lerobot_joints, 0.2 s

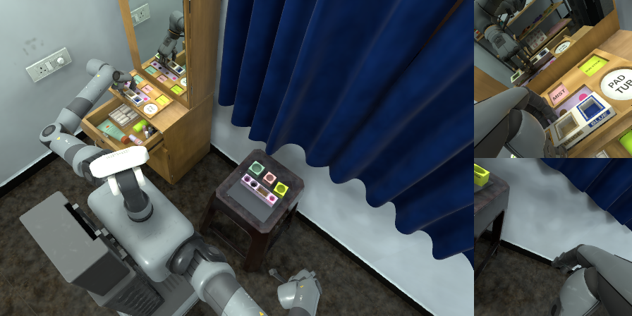R joints 38 127 -83 125 -139 13 -106, 338 -469 132, 0 0 -100, 97 -25 0, 96, tips 17 -13 122, 29 106 123, 6 107 125, -18 107 121. L joints -19 67 26 87 76 -62 -16, 427 676 184, -5 2 -100, -100 -7 5, 34, tips 17 -21 123, 26 -72 125, 6 -72 124, -13 -42 57. Torso joints 412. Base. Camera -47 -330 1365, 43 28 -86, 68 -72 11
{"right_j1.pos": 37.7, "right_j2.pos": 126.8, "right_j3.pos": -83.2, "right_j4.pos": 124.9, "right_j5.pos": -138.8, "right_j6.pos": 12.5, "right_j7.pos": -105.6, "right_grip.pos": 100, "right_thumb_x.pos": 16.8, "right_thumb_y.pos": -12.7, "right_thumb_z.pos": 121.9, "right_index_x.pos": 29.1, "right_index_y.pos": 106.0, "right_index_z.pos": 123.5, "right_middle_x.pos": 5.6, "right_middle_y.pos": 107.0, "right_middle_z.pos": 124.6, "right_ring_x.pos": -18.0, "right_ring_y.pos": 106.8, "right_ring_z.pos": 121.1, "left_j1.pos": -18.5, "left_j2.pos": 66.9, "left_j3.pos": 25.8, "left_j4.pos": 87.2, "left_j5.pos": 76.3, "left_j6.pos": -61.8, "left_j7.pos": -16.0, "left_grip.pos": 35, "left_thumb_x.pos": 17.1, "left_thumb_y.pos": -21.5, "left_thumb_z.pos": 123.5, "left_index_x.pos": 25.8, "left_index_y.pos": -71.6, "left_index_z.pos": 124.6, "left_middle_x.pos": 5.6, "left_middle_y.pos": -71.7, "left_middle_z.pos": 124.5, "left_ring_x.pos": -13.5, "left_ring_y.pos": -42.1, "left_ring_z.pos": 57.0, "t1.pos": 412.5, "forward.pos": 0.0, "left.pos": 0.0, "turn_left.pos": 0.0}

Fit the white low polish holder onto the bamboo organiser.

{"right_j1.pos": 37.7, "right_j2.pos": 126.8, "right_j3.pos": -83.3, "right_j4.pos": 124.9, "right_j5.pos": -138.8, "right_j6.pos": 12.5, "right_j7.pos": -105.6, "right_grip.pos": 100, "right_thumb_x.pos": 16.8, "right_thumb_y.pos": -12.7, "right_thumb_z.pos": 121.9, "right_index_x.pos": 29.1, "right_index_y.pos": 105.9, "right_index_z.pos": 123.5, "right_middle_x.pos": 5.6, "right_middle_y.pos": 107.0, "right_middle_z.pos": 124.6, "right_ring_x.pos": -18.0, "right_ring_y.pos": 106.8, "right_ring_z.pos": 121.1, "left_j1.pos": -18.4, "left_j2.pos": 66.6, "left_j3.pos": 25.6, "left_j4.pos": 87.3, "left_j5.pos": 76.2, "left_j6.pos": -61.6, "left_j7.pos": -16.0, "left_grip.pos": 20, "left_thumb_x.pos": 18.1, "left_thumb_y.pos": -32.2, "left_thumb_z.pos": 121.4, "left_index_x.pos": 25.3, "left_index_y.pos": -66.3, "left_index_z.pos": 123.4, "left_middle_x.pos": 5.6, "left_middle_y.pos": -66.2, "left_middle_z.pos": 122.6, "left_ring_x.pos": -13.3, "left_ring_y.pos": -41.8, "left_ring_z.pos": 57.1, "t1.pos": 412.5, "forward.pos": 0.2, "left.pos": 0.0, "turn_left.pos": 0.0}
